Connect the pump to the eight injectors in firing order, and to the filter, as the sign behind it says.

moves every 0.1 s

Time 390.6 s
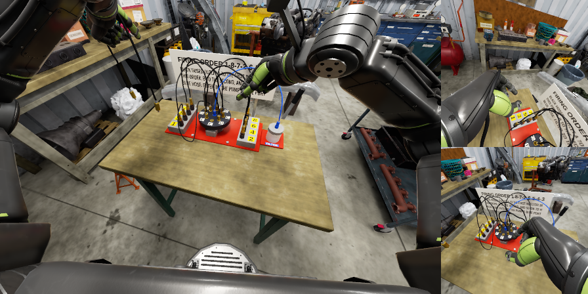C550 R514554341438577517526500596019t515523624i515571626m506543575r490540566l478539559e604552292 L437530374523566571596497472006t515468624i515437625m506457573r490459565l479461558e397538296 E503549

R485504502
R477506504501499500500
R471508505500498501500
R462511507500497501500
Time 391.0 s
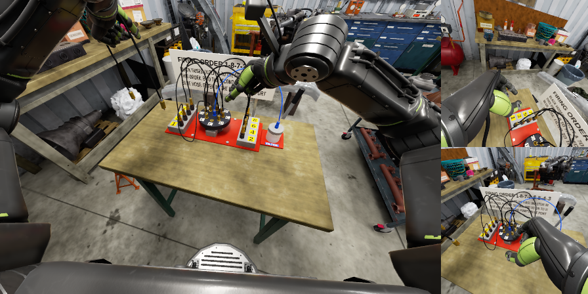C550 R505557343438577516525500597019t515523624i515571626m506543575r490540566l478539559e597553297 L437530374523566571596497472006t515468624i515437625m506457573r490459565l479461558e397538296 E503549

R455514508501497500500
R451515508501497500500
R451514509500497500500e460503516
R453514509500498500500e460502513
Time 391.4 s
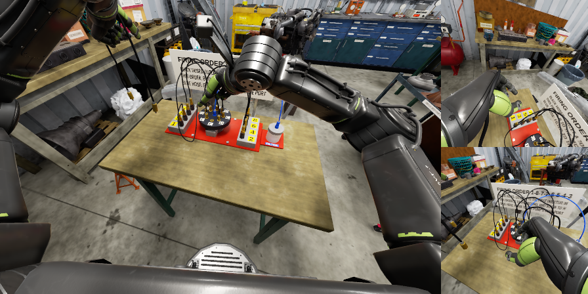C550 R486563347437577513521500598019t515523624i515571626m506543575r490540566l478539559e580555305 L437530374523566571596497472006t515468624i515437625m506457573r490459565l479461558e397538296 E503549

R456512508501498501500e463503510
R462511506
R470508504
R478506503
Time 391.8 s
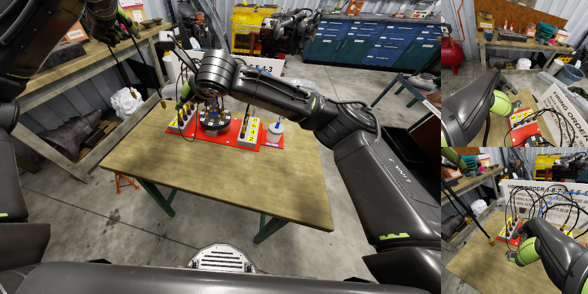C550 R467569350437576512518500598019t515523624i515571626m506543575r490540566l478539559e565556308 L437530374523566571596497472006t515468624i515437625m506457573r490459565l479461558e398538296 E503549

R484504502
R488502501
R491501501
R496501500
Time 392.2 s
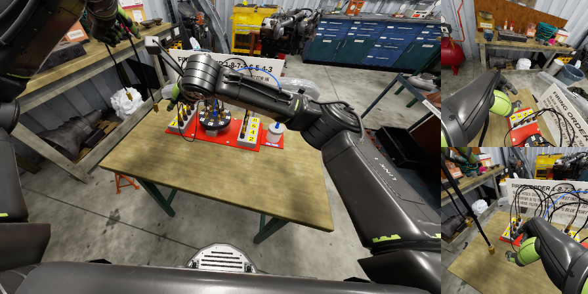C550 R461570351436576512518500598019t515523624i515571626m506543575r490540566l478539559e559557308 L438530374523566571596497472006t515468624i515437625m506457573r490459565l479461558e398538296 E503549

hold
hold
hold
hold
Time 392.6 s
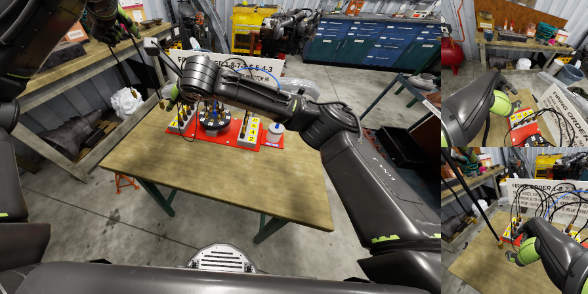C550 R460571352436576512518500598019t515523624i515571626m506543575r490540566l478539559e559557309 L438530374523566571596497472006t515468624i515437625m506457573r490459565l479461558e398538296 E503549

hold
R502499499
hold
hold
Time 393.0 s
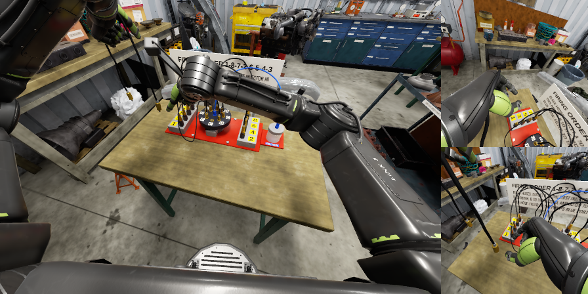C550 R460571352436576512518500598019t515523624i515571626m506543575r490540566l478539559e559557308 L438530374523566571596497472006t515468624i515437625m506457573r490459565l479461558e398538296 E503549

hold
hold
hold
hold
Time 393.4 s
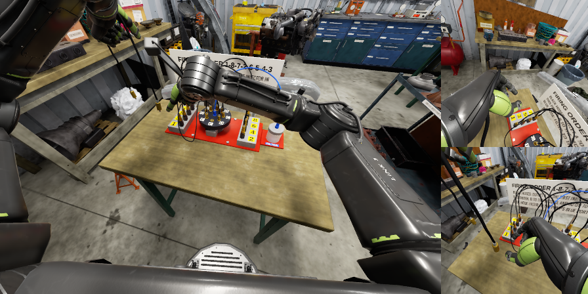C550 R460571352436576512518500598019t515523624i515571626m506543575r490540566l478539559e559557308 L438530374523566571596497472006t515468624i515437625m506457573r490459565l479461558e398538296 E503549

hold
hold
hold
hold
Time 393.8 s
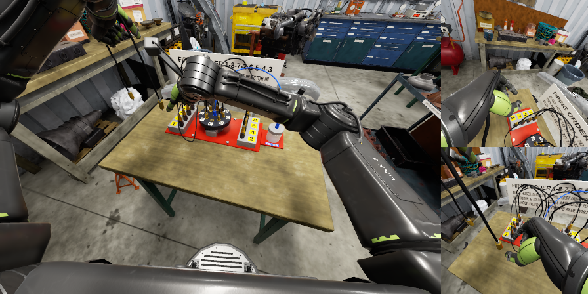C550 R460571352436576512518500598019t515523624i515571626m506543575r490540566l478539559e559557308 L437530374523566571596497472006t515468624i515437625m506457573r490459565l479461558e398538296 E503549

hold
hold
hold
hold
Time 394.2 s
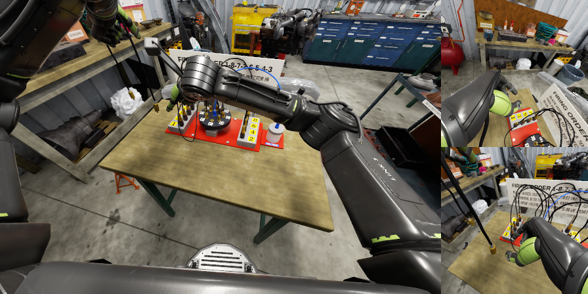C550 R460571352436576512518500598019t515523624i515571626m506543575r490540566l478539559e559557308 L437530374523566571596497472006t515468624i515437625m506457573r490459565l479461558e398538296 E503549

hold
hold
hold
hold
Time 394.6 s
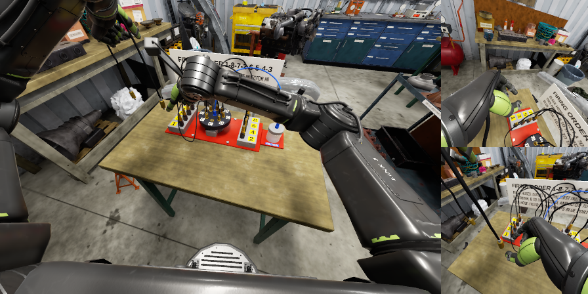C550 R460571352436576512518500598019t515523624i515571626m506543575r490540566l478539559e559557308 L437530374523566571596497472006t515468624i515437625m506457573r490459565l479461558e398538296 E503549

hold
hold
hold
hold
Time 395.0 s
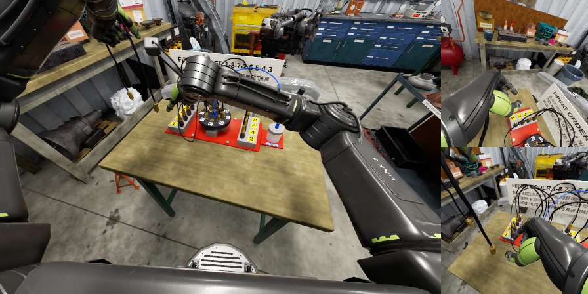C550 R460571352436576512518500598019t515523624i515571626m506543575r490540566l478539559e559557308 L438530374523566571596497472006t515468624i515437625m506457573r490459565l479461558e398538296 E503549

hold
hold
hold
hold
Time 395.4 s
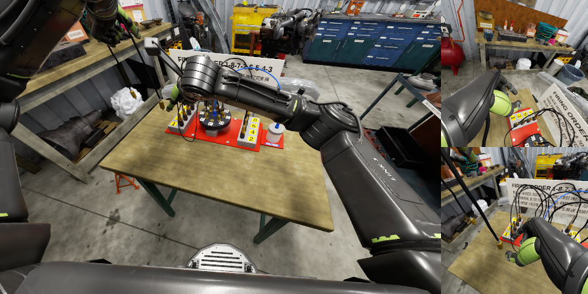C550 R460571352436576512518500598019t515523624i515571626m506543575r490540566l478539559e559557308 L438530374523566571596497472006t515468624i515437625m506457573r490459565l479461558e398538296 E503549

hold
hold
hold
hold
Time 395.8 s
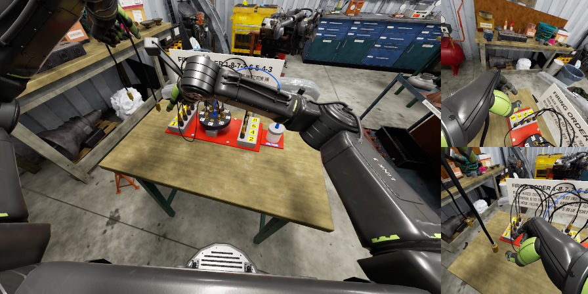C550 R460571352436576512518500598019t515523624i515571626m506543575r490540566l478539559e559557308 L438530374523566571596497472006t515468624i515437625m506457573r490459565l479461558e398538296 E503549

hold
hold
hold
hold
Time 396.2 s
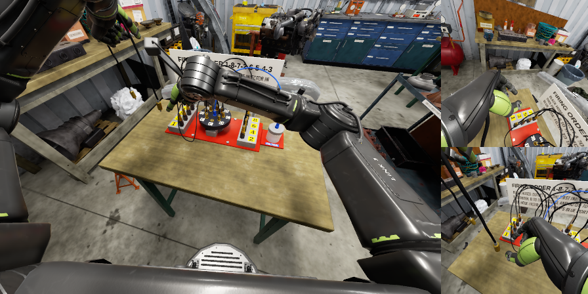C550 R460571352436576512518500598019t515523624i515571626m506543575r490540566l478539559e559557308 L438530374523566571596497472006t515468624i515437625m506457573r490459565l479461558e398538296 E503549

R499498496498500501500
R497498494496500502500
R492498492494500502500
R489498493494500503500
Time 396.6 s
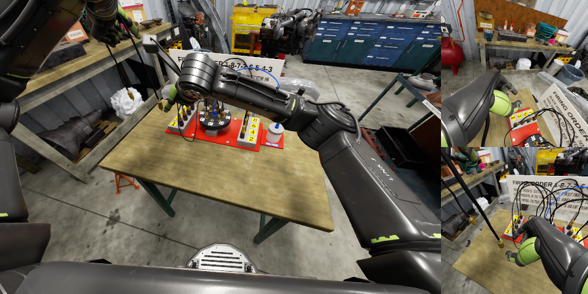C550 R458571350435575508518506598019t515523624i515571626m506543575r490540566l478539559e557557309 L437530374523566571596497472006t515468624i515437625m506457573r490459565l479461558e397538296 E503549

R487498496496500502500
R487499499498500501500t500505500i500494500e488496500
R489498500e489492500 Le500497499
R492498501t500505500e492492500
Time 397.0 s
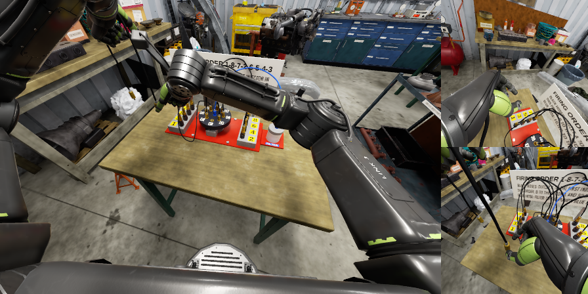C550 R453570349433574504518510598016t515525624i515569626m506543575r490540566l478539559e553556309 L438530374523566571596497472006t515468624i515437625m506457573r490459565l479461558e398537296 E503549

Ri500496499e495494500
R500499499t500510498i501489497m500500498r500500498l501500499
Rt500503499i500496499m500500499r499500500l501500500
Rt500508498i501492498m500500498r500500498l500500498
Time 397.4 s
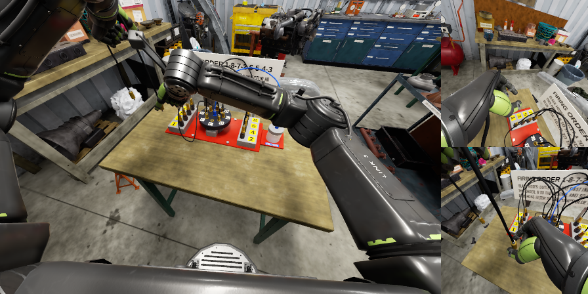C550 R451571350433574505518510598003t515533623i516559624m507543573r490540565l479539559e552555309 L438531374523566571596497472006t515468624i515437625m506457573r490459565l479461558e397537295 E503549

Rt499496501i499506502m500500501r500500501l500500501
hold
Rt500495501
hold
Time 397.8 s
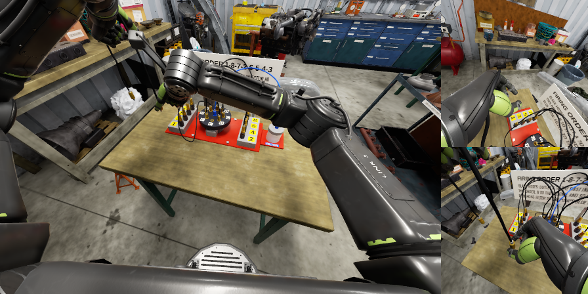C550 R451571350433574505518510598008t515530624i515564626m507543574r490540566l479539560e552555309 L438531374523566571596497472006t515468624i515437625m506457573r490459565l479461558e397537295 E503549

Ri500501500
hold
hold
hold
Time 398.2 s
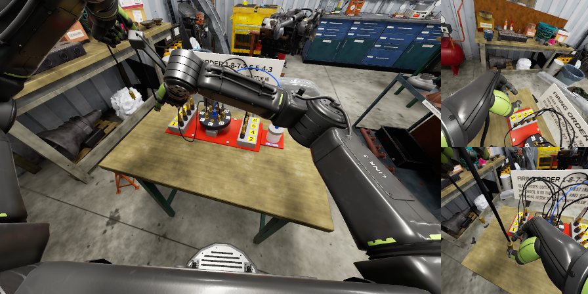C550 R451571350433574505518510598009t515530624i515564626m507543574r490540566l479539560e552555309 L438531374523566571596497472006t515468624i515437625m506457573r490459565l479461558e397537295 E503549

hold
hold
hold
hold
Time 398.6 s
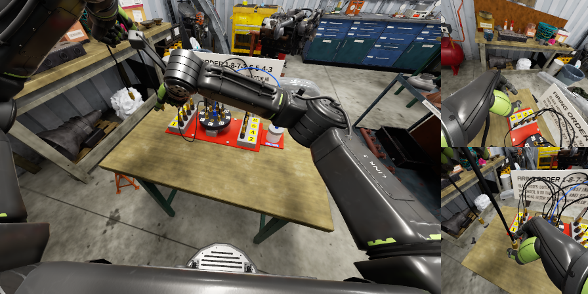C550 R451571350433574505518510598009t515530624i515564626m507543574r490540566l479539560e552555309 L438531374523566571596497472006t515468624i515437625m506457573r490459565l479461558e397537295 E503549

hold
hold
hold
hold
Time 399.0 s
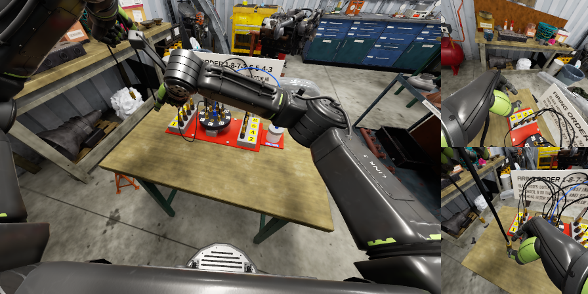C550 R451571350433574505518510598009t515530624i515564626m507543574r490540566l479539560e552555309 L438531374523566571596497472006t515468624i515437625m506457573r490459565l479461558e397537295 E503549

hold
hold
hold
hold
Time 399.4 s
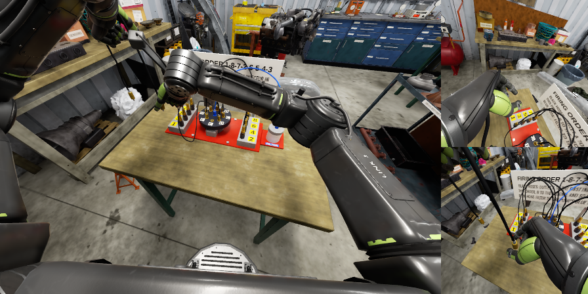C550 R451571350433574505518510598009t515530624i515564626m507543574r490540566l479539560e552555309 L438531374523566571596497472006t515468624i515437625m506457573r490459565l479461558e397537295 E503549

hold
hold
hold
hold
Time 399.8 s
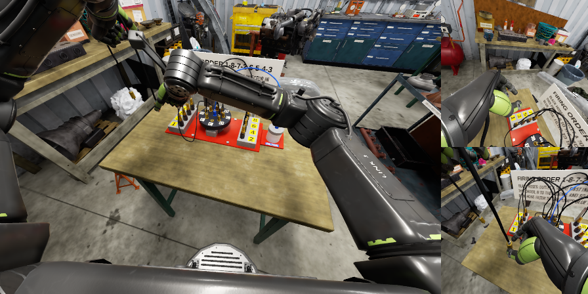C550 R451571350433574505518510598009t515530624i515564626m507543574r490540566l479539560e552555309 L438531374523566571596497472006t515468624i515437625m506457573r490459565l479461558e397537295 E503549

hold
hold
hold
hold
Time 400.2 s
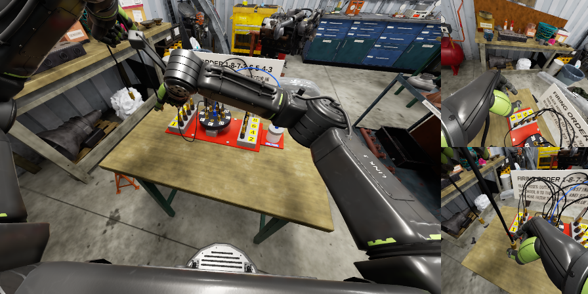C550 R451571350433574505518510598009t515530624i515564626m507543574r490540566l479539560e552555309 L438531374523566571596497472006t515468624i515437625m506457573r490459565l479461558e397537295 E503549

hold
hold
hold
hold
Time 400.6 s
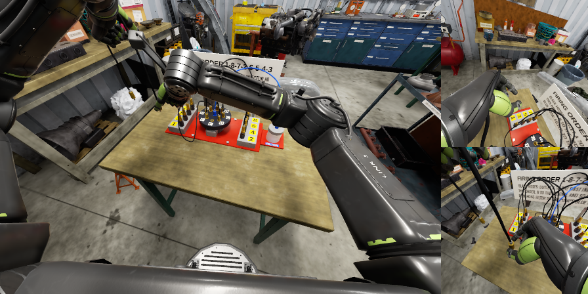C550 R451571350433574505518510598009t515530624i515564626m507543574r490540566l479539560e552555309 L438531374523566571596497472006t515468624i515437625m506457573r490459565l479461558e397537295 E503549

hold
hold
hold
hold
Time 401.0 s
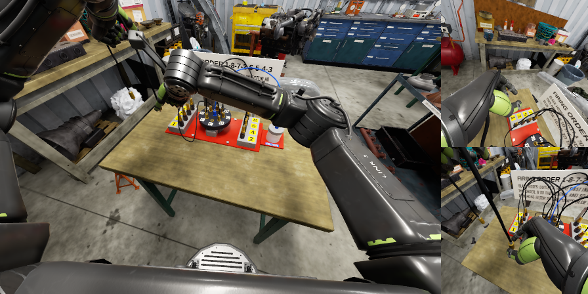C550 R451571350433574505518510598009t515530624i515564626m507543574r490540566l479539560e552555309 L438531374523566571596497472006t515468624i515437625m506457573r490459565l479461558e397537295 E503549

hold
R498498498
R495498498e494493499
R496498498e495491500
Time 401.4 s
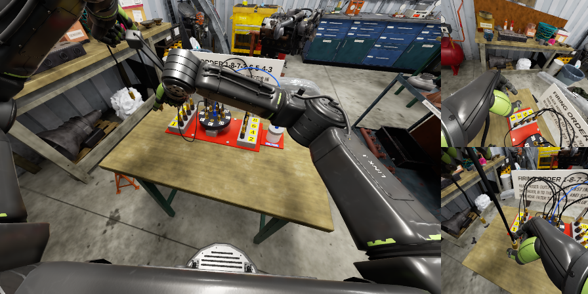C550 R449570349433574504518510598009t515530624i515564626m507543574r490540566l479539560e551553308 L438530374523566571596497472006t515468624i515437625m506457573r490459565l479461558e397537295 E503549

Re497497500
hold
hold
hold
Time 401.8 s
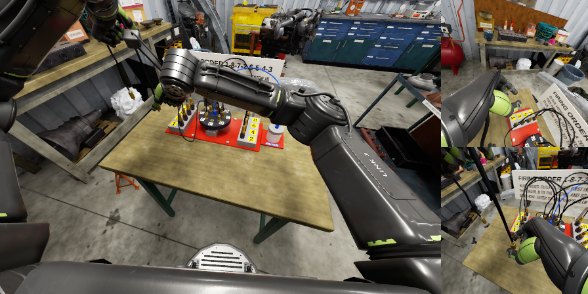C550 R449570349433574505518510598009t515530624i515564626m507543574r490540566l479539560e550552308 L438530374523566571596497472006t515468624i515437625m506457573r490459565l479461558e397537295 E503549

R501499499
hold
hold
hold
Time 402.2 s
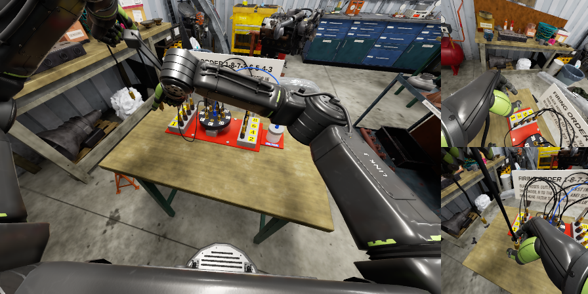C550 R449570349433574505518510598009t515530624i515564626m507543574r490540566l479539560e550553308 L438530374523566571596497472006t515468624i515437625m506457573r490459565l479461558e397537295 E503549

hold
hold
hold
hold
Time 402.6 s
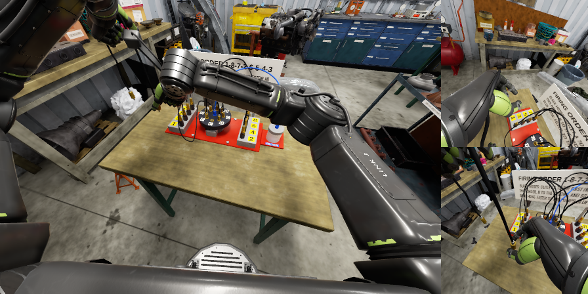C550 R449570349433574505518510598009t515530624i515564626m507543574r490540566l479539560e550553308 L438530374523566571596497472006t515468624i515437625m506457573r490459565l479461558e397537295 E503549

hold
hold
hold
hold
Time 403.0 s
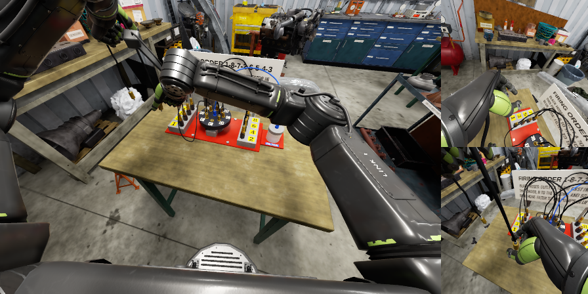C550 R449570349433574505518510598009t515530624i515564626m507543574r490540566l479539560e550553308 L438530374523566571596497472006t515468624i515437625m506457573r490459565l479461558e397537295 E503549

hold
hold
hold
hold
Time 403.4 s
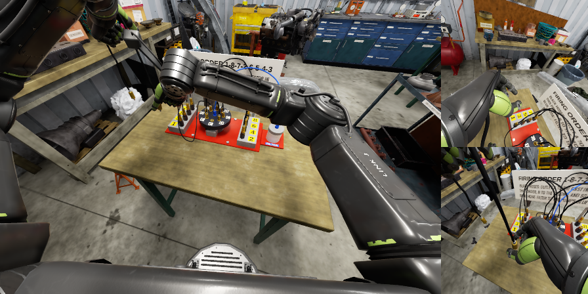C550 R449570349433574505518510598009t515530624i515564626m507543574r490540566l479539560e550553308 L438530374523566571596497472006t515468624i515437625m506457573r490459565l479461558e397537295 E503549

hold
hold
hold
hold
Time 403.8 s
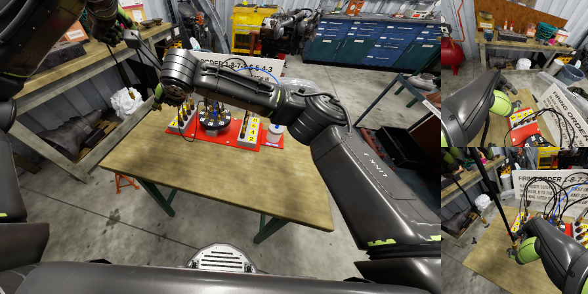C550 R449570349433574505518510598009t515530624i515564626m507543574r490540566l479539560e550553308 L438530374523566571596497472006t515468624i515437625m506457573r490459565l479461558e397537295 E503549

hold
hold
hold
hold
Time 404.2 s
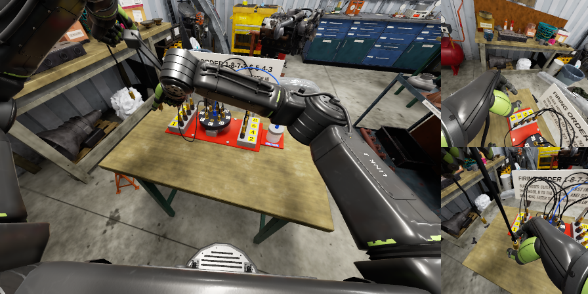C550 R449570349433574505518510598009t515530624i515564626m507543574r490540566l479539560e550553308 L438530374523566571596497472006t515468624i515437625m506457573r490459565l479461558e397537295 E503549

hold
hold
hold
hold
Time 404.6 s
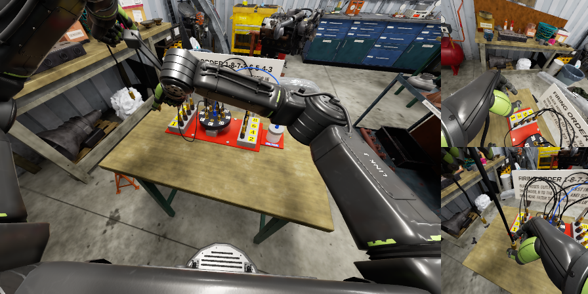C550 R449570349433574505518510598009t515530624i515564626m507543574r490540566l479539560e550553308 L438530374523566571596497472006t515468624i515437625m506457573r490459565l479461558e397537295 E503549

hold
hold
R504498498e503496500
R506498498e506494500
